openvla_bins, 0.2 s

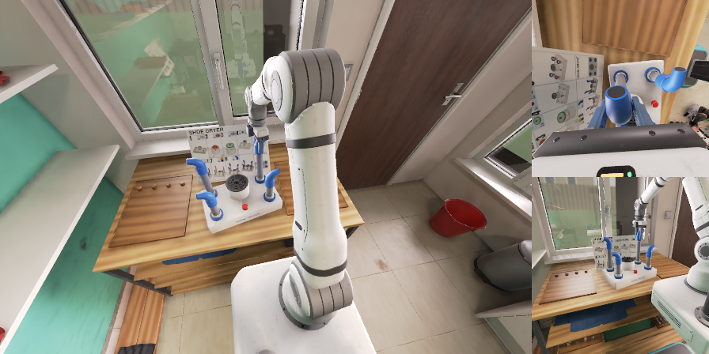R -32 -131 782, 0 65 76, 38 70 -60, 41. Base. Head -12 49. Camera 790, 0 -66 -75

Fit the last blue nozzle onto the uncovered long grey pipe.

128 131 131 128 128 128 67 128 128 128 128 128
